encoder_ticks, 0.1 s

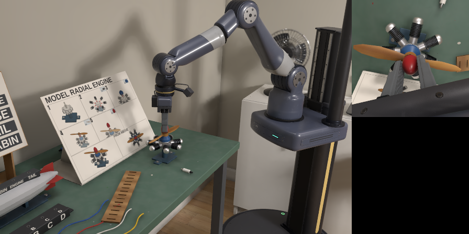R joints -1 51 61 0 68 -151, 624 11 124, 0 0 -100, 47 88 0, 24. Torso joints 542. Base. Camera 1161 1124 625, -43 -83 -35, -89 46 2
2037,2625,2745,2051,2823,328,24,542,0,0,2048

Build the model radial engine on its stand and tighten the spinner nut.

2037,2625,2747,2051,2819,663,0,542,0,0,2048
